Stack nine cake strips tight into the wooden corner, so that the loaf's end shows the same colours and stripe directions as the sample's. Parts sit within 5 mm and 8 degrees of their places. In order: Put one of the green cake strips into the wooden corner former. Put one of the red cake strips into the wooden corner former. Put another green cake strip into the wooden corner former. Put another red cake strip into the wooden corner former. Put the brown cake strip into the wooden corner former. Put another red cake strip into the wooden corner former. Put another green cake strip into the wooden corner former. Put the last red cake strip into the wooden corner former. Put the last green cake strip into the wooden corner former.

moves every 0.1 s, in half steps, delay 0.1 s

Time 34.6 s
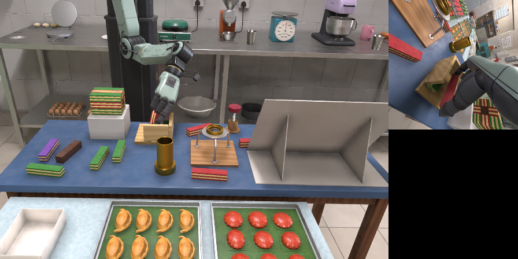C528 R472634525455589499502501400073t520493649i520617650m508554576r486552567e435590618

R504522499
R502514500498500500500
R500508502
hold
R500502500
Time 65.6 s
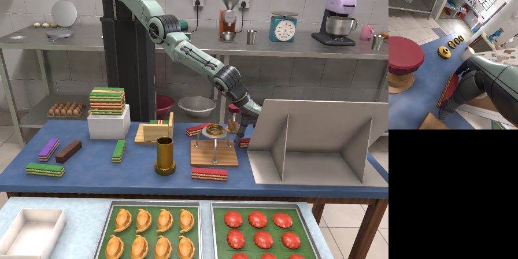C528 R562642506501600491599501516075t520490648i520616650m508552588r487548578e476558560

Rt500517504i501483502m500500496r500500496
R498496500m500500496r500500497
R498490500m500500496r500500497
R500482500m500500496r500501497
R502474500498502498500
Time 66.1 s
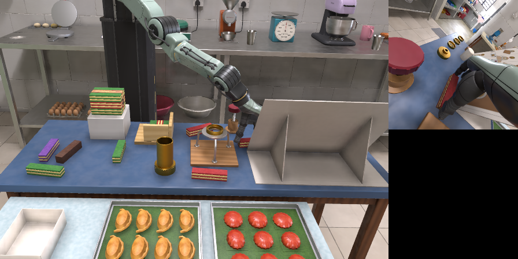C528 R562641506501600491599500516074t520491649i520615650m508552581r487548572e474560561

R504468499496504497500i500484502m500500496r500501497
R504466499496508497500
R505462497493512493500
R502464500492516490500m500502499r500502498
R497464504490520490500
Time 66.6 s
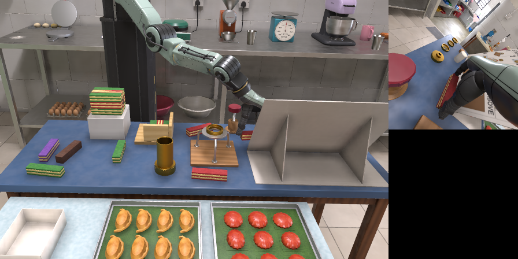C528 R563632505505599487600496508074t520491649i519616650m508553577r487550569e469572567

R491462504488524487500
R486462507489526484500
R478458510491528484500
R466454510493530484500
R454452505494532487500
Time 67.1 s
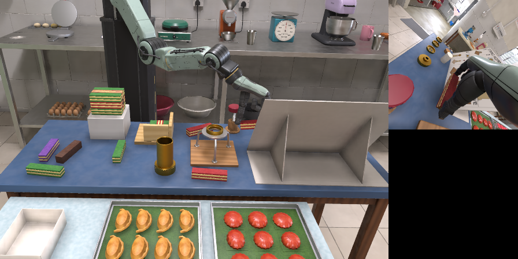C528 R560620507514596475597482485075t520491649i519616650m508554576r487552567e459587580

R446456504496534489500
R438460502497536493500
R433466499501536496500
R431470499503536496500
R429478498502536498500
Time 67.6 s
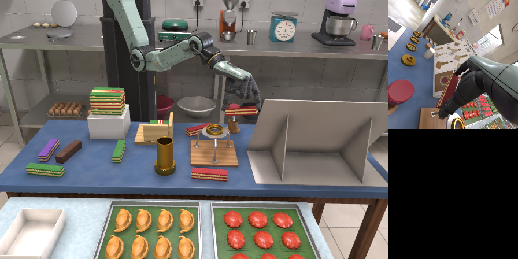C528 R543609507513594469585473455075t520491649i519616650m508554576r487552567e449596590

R426482502504536499500
R425486506506536499500
R423492509506538501500
R422500513506538501500
R421504517508536502500
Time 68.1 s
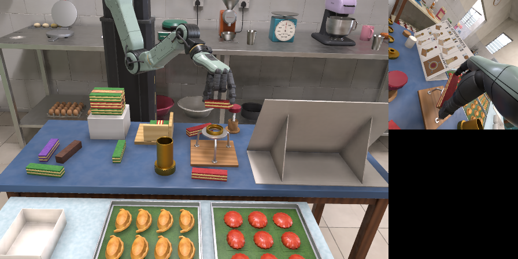C528 R522604509505595470563474427075t520491649i519616650m508554576r487552567e442601597

R419508517512534502500
R419516519514534503500
R418522523514534503500
R417524527514534503500
R419526529516534503500
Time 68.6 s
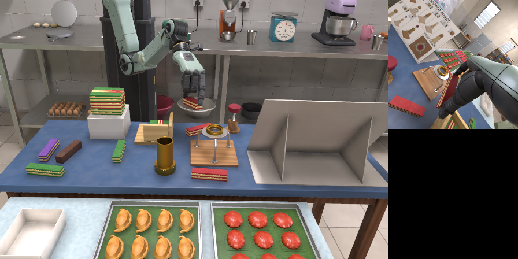C528 R500608515498598480536483408075t520491649i519616650m508554576r487552567e434604603

R423532530517534505500
R427538530517532505500
R437544528516530503500
R450546525514524503500
R470542517509516504500
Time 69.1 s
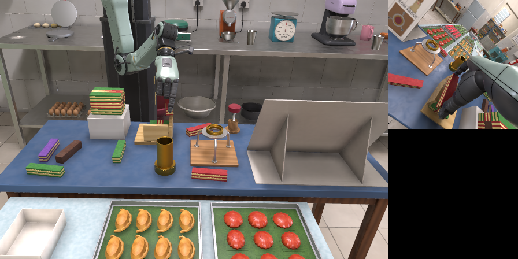C528 R480618523493600496508496400075t520491649i519616650m508554576r487552567e426607610

R488536508505508503500
R500522502
hold
hold
hold
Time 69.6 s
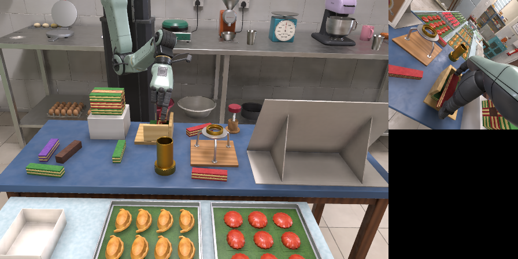C528 R477624525492600500502500400075t520491649i519616650m508554576r487552567e425607611

R502518498
R507536497t499516503i501483502
R509534498
R510522500
R510512500
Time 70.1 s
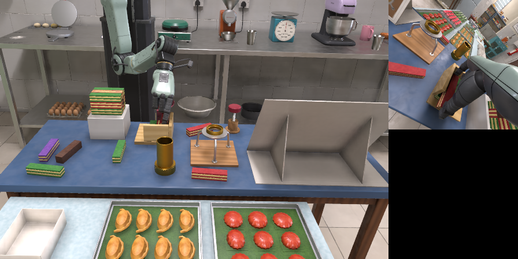C528 R479631525491600500502500400075t519491649i520616650m508554576r487552567e424607612

R508506500
hold
hold
hold
Rt500508502i501491501
Rt500499500i500499500
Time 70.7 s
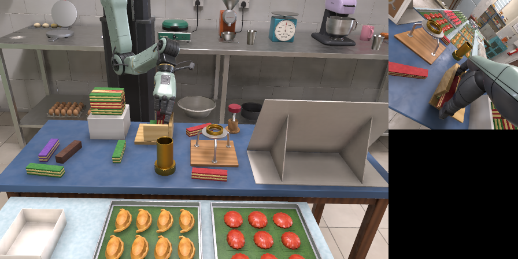C528 R480632525492600500502500400075t519491649i519615650m508554576r487552567e425607612

Ri500501500
Ri500501500
Rt500501500i500501500
Rt500499500i501501500
Rt500498499i501505499m500500501r500500501
Rt500498499i501508498m500499506r500498506
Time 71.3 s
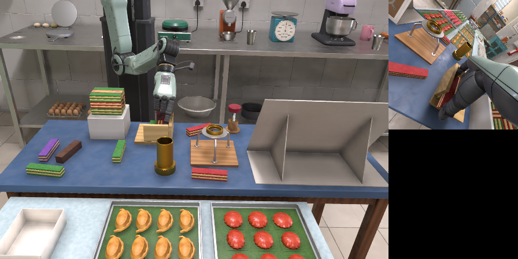C528 R480632525492600500502500400078t519489648i519618650m508554576r487552567e425607612

Ri502508499m500500507r500497508
Ri502505499m500500507r500498508
Rm500499506r500499506
Rm500499505
R502498502494500501500i502500500m500499504r500500502
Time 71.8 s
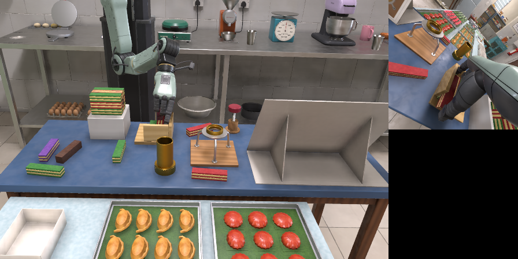C528 R480632525492600500502500400083t519487647i519626648m508553586r487548578e425607612

R499494506480500500500i502498500
R497490505467500500500i501496501r500500501
R495488503463500501500i500497501
R495490493469500500500i499501500
R498496481482500500500t501502501
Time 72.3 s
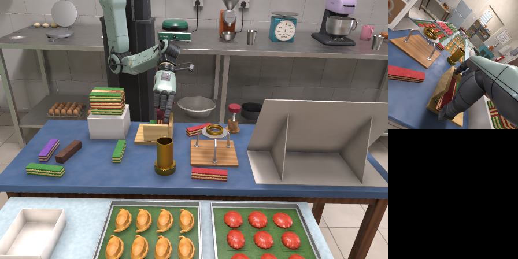C528 R480629525491597476502476403082t519487647i521623649m508552589r487548580e417608620

R501500472492500500500i499501500
R501500472t501501501i500501500
R500500480i499501500
R500500488
R502500492
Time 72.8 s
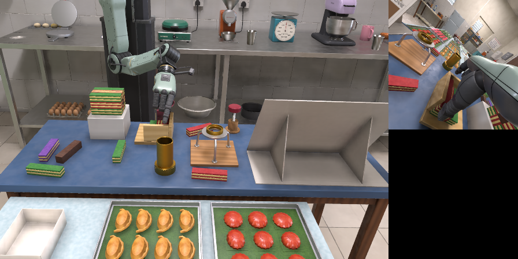C528 R480629518491595471501471404083t520487647i520626648m508552589r487548580e419608619

Rt500501500i500499500
hold
Rt500503501
hold
Rt500504501
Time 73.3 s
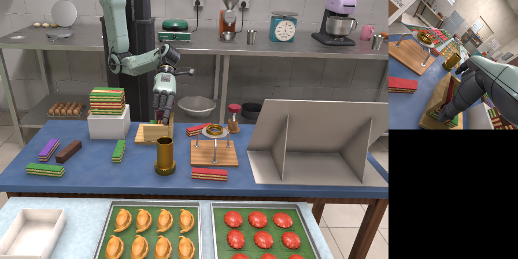C528 R480629517491595471502471404085t519484647i519625648m508552589r487548580e419608618

Rt500505501
Rt501505501
hold
Rt501506501
Rt501507502
Rt501508502
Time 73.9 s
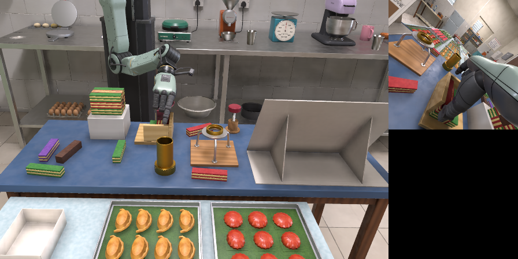C528 R480629518491595471502471404082t520487647i519625648m508552589r487548580e419608619

Rt501508502
hold
Rt501506501
hold
hold
Rt500504501
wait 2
Rt501505501
R500498502
R500496512
R498490518
R498480520
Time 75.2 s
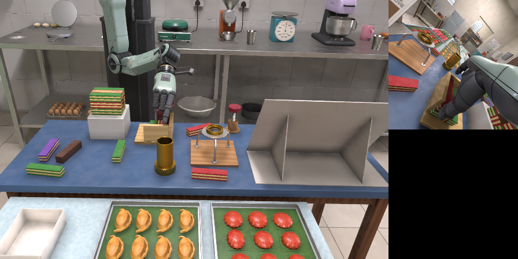C528 R480628519491595471502471404078t520491648i519625648m508552589r487548580e418608620

R492468511498500498500t500499501
R482456497493500495500
R464454475485502491500t499496499
R444458454480502488500
R432464442476504487500
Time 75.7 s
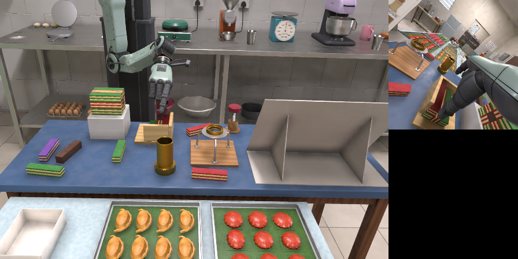C528 R474618517496593463499463407081t520489648i519625648m508552589r487548580e414608623

R427470435476508489500
R426476428481508492500
R427482425489510496500
R427488425496512497500
R423492428500512500500
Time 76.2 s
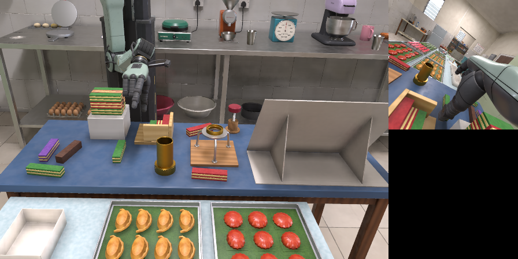C528 R455611498501587450489451414082t519487647i519625648m508552589r487548580e415608621

R415498434504512503500
R409502443507510504500
R405510455513510505500
R403520465519510506500
R405528473525510507500
